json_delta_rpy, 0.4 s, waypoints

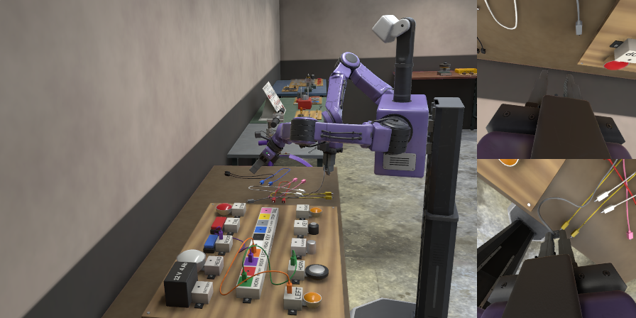R 320 -8 152, 4 7 -100, 86 -51 0, 12. L 628 34 143, 66 7 -75, -9 100 1, 31. Base. Camera 39 1781 749, 34 -89 -29, -94 -34 -4

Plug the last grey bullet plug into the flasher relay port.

{"right": {"position": {"x": 0.0, "y": -0.3, "z": 0.0}, "grip": 0.00}, "left": {"position": {"x": -0.3, "y": 30.0, "z": -87.7}, "rotation": {"roll": 1.0, "pitch": -14.7, "yaw": 21.1}}}
